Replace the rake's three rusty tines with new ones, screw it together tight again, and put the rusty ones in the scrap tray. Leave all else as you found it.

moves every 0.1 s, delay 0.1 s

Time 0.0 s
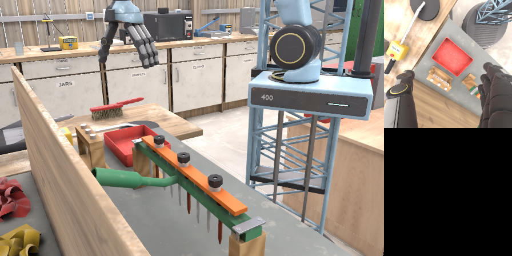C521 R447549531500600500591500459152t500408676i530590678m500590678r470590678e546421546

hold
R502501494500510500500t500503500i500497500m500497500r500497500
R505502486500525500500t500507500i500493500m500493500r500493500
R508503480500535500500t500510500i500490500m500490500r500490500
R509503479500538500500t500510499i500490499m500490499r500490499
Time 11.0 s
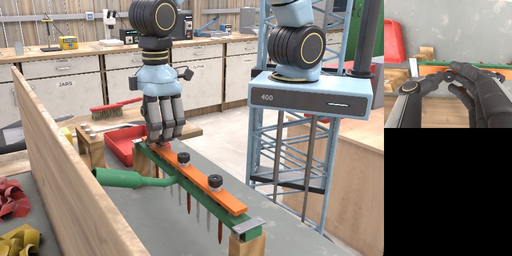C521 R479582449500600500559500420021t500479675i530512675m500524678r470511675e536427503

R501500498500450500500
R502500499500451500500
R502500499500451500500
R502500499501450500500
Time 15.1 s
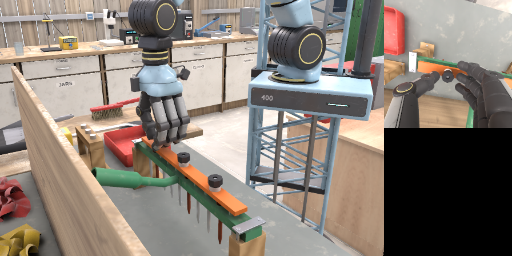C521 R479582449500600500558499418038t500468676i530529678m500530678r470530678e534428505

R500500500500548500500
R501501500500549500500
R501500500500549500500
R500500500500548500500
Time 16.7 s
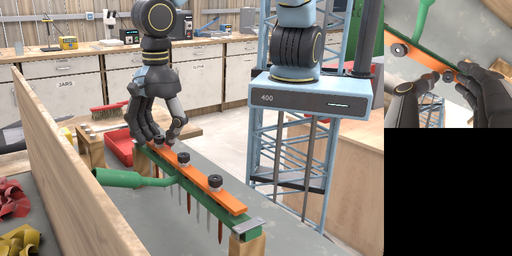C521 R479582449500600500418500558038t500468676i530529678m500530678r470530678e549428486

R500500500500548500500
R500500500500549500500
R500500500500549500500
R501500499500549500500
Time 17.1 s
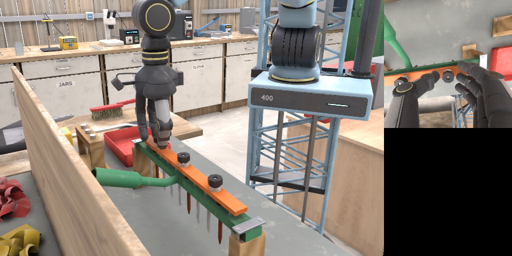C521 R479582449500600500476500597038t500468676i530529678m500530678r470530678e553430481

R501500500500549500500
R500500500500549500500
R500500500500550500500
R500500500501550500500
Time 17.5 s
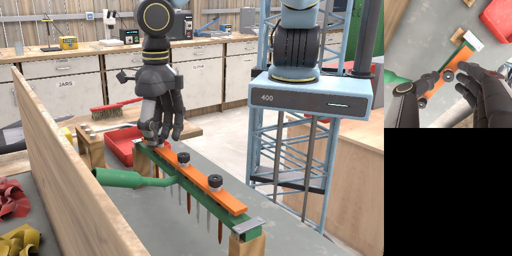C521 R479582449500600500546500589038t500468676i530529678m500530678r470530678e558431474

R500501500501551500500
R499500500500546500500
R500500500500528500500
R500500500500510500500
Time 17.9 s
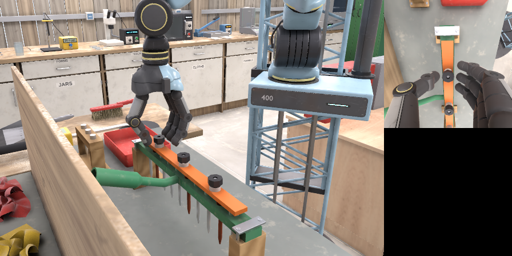C521 R479582449500600500592500540038t500468676i530529678m500530678r470530678e563435466

hold
hold
R500500501500498500500t500502500i500498500m500498500r500497500
R500500500500497500500t500506500i500494500m500494500r500494500
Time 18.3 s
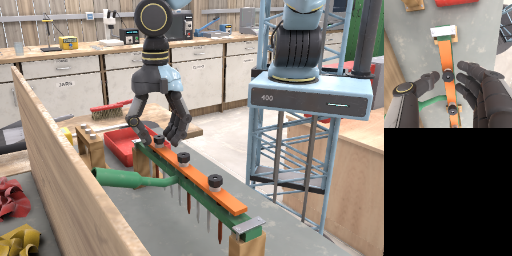C521 R479582449500600500593500537038t500468676i530529678m500530678r470530678e564436464

R500500500500496500500t500509500i500491500m500491500r500491500e502502495
R500500500500496500500t500511500i500489500m500489500r500489500e504503493
R500500500500496500500t500505500i500495500m500495500r500494500e502502496
R500500500500495500500t500501500m500498500r500499500
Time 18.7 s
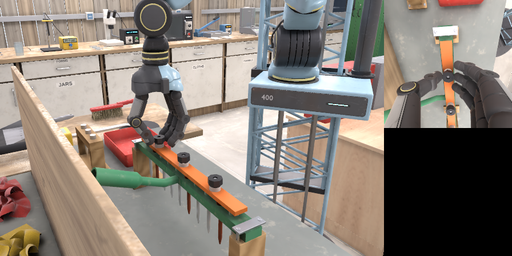C521 R479582449500600500591500542024t500475676i530520678m500523679r470519679e565436463

R500500500500486500500t500505498i500499499m500496498r500499499
R501500500500475500500t500510496i500497498m500494497r500497498e490493515
R500500500500463500500t500513495i500496498m500492497r500495498
R500500500500454500500
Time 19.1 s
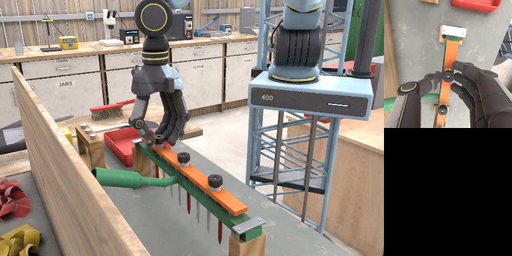C521 R479582449500600500577500564023t500476676i530517677m500523678r470517677e563435466

R501499501500450500500i500497499m500491497r500497499
R500499501500449500500
R500499501500449500500t500510497i500499500
R500499501500449500500
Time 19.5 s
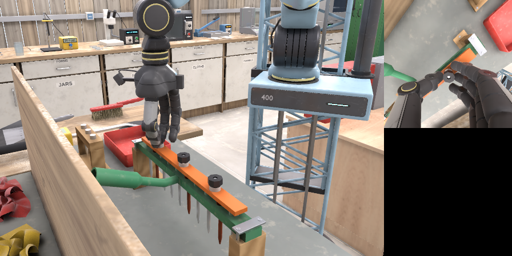C521 R479582448500600501516499599023t500478675i530514676m500524678r470514676e557432474

R500499501500450500500
R499499501499451500500
R499499501499451500500
R499499501500451500500i500499500m500489497r500499500
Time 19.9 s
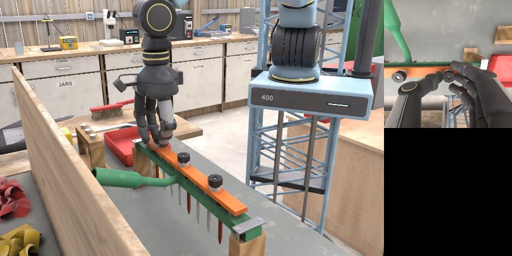C521 R479582449500600500446500584023t500478676i530514676m500524678r470514676e553429480

R499499500500451500500
R498499500500451500500
R498499500499451500500
R498499500499451500500
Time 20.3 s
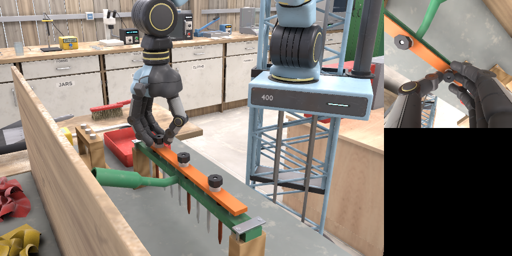C521 R479582449500600501404500528023t500478676i530513676m500524678r470513676e549428486

R498499499500451500500
R498500499500451500500
R499500499500452500500
R499499499499453500500t500511496
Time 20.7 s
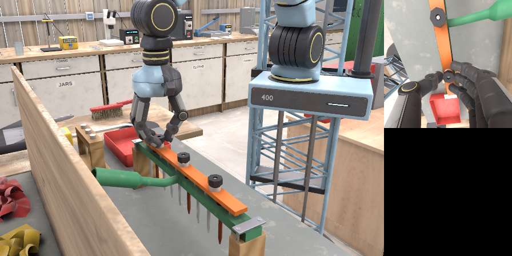C521 R479582449500600500409500459023t500477676i530513676m500523678r470513676e545427491

R499499498500453500500
R499500498500453500500
R499500498500453500500
R500499498500453500500
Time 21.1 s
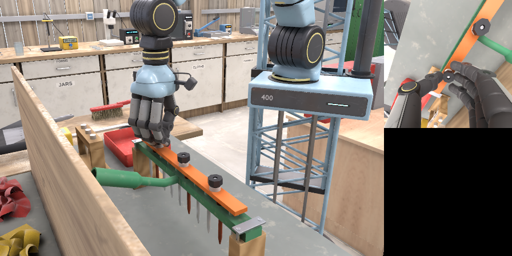C521 R479582449500600500455500411022t500477676i530513676m500523678r470513676e542427496

R500500498500453500500
R500500498500452500500
R500499499500451500500e488501514
R501500499500451500500
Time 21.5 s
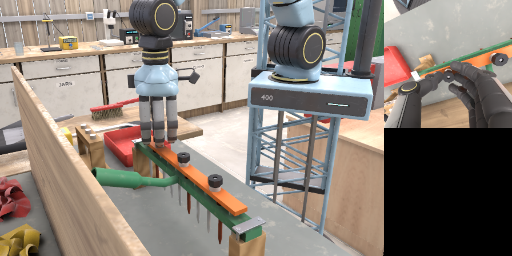C521 R479582449500600500523500403023t500477676i530513676m500523678r470513676e538427500

R501500499500451499500
R501500499500451499500
R501500499500451500500
R502499499500451500500
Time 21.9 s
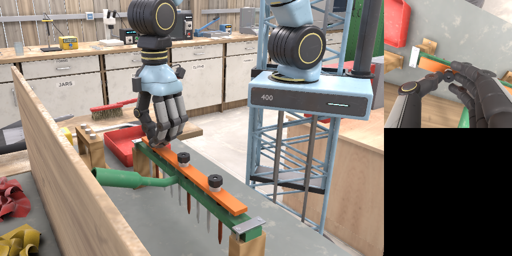C521 R479582449500600500581500441023t500477676i530513676m500523678r470513676e533428506

R502500500500451500500
R501500500500451500500
R501500500500451500500
R501500500501451500500
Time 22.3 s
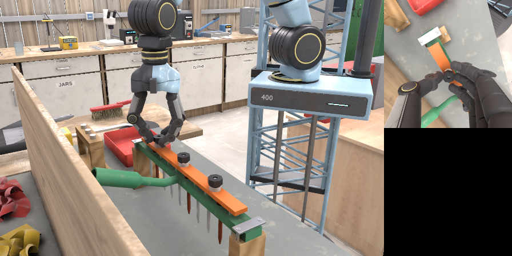C521 R479582448500600500600500509023t500477676i530513676m500523678r470513676e529429510

R501500501501453500500
R501500501500458500500
R501500501500462500500
R500500501500470500500e489505514
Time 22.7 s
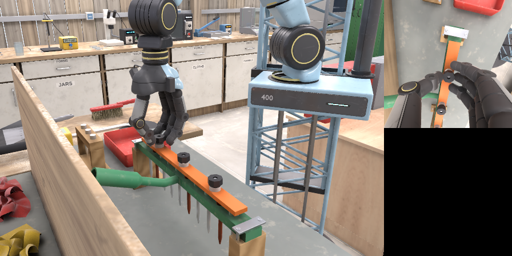C521 R479582448500600500574500568022t500478676i530513676m500523678r470513676e525430515

R500500501500484500500
hold
hold
R500500502500502499500t500509497m500491498
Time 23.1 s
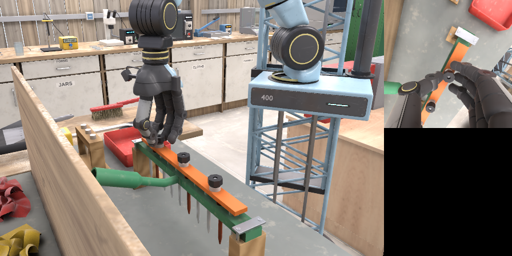C521 R479582448500600500558500582022t500478676i530513676m500524678r470513676e522431519

R500500502500503499500t500503499m500497499e497501504
R500500502500504500500t500499500m500501500e497501503
R500500502500506500500i500501500r500501500
R500500501500514500500i500502500m500501500r500502500
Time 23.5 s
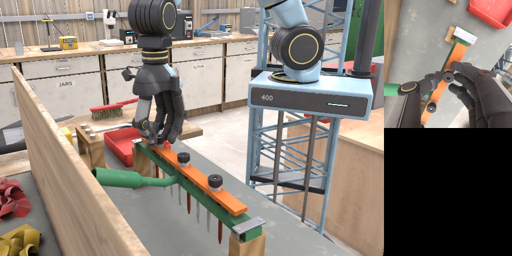C521 R479582449500600500561500579025t500476676i530513676m500524679r470513676e521432520

R500500500500525500500t500500499m500501500
R501500500500536500500t500498500i500503500m500503500r500503500
R501500500500545500500t500493500i500509501m500506500r500509501
R500500500500549500500t500491500i500512502m500507500r500513502
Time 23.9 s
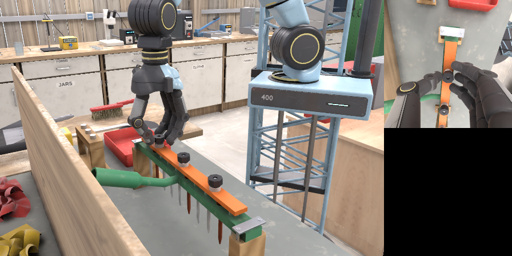C521 R479582449500600500587500549029t500474676i530516676m500526679r470515676e524431517

R500500500500549500500i500511501m500504499r500511501
R500499500500549500500t500497500i500507501m500500499r500507501
R500499500500549500500t500501500
R500500500500549500500t500501500r500502500
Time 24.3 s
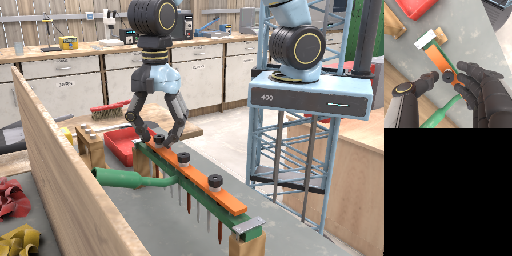C521 R479582449500600500598500479040t500467676i530528678m500531678r470528678e529429511

R500500500500549500500t500501500i500501500
R500500500500549500500r500501500
R500499500500548500500
R500500500500547500500
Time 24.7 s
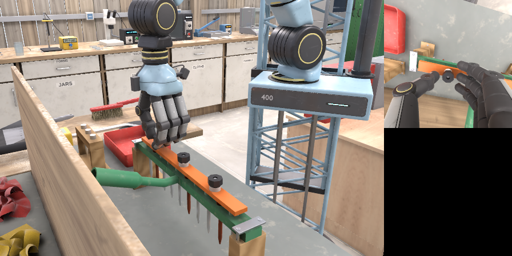C521 R479582449500600500560499420039t500468676i530529678m500530678r470529678e533428506

R500500500500547500500
R501500500500547500500
R501500500500547500500
R501500500500547500500
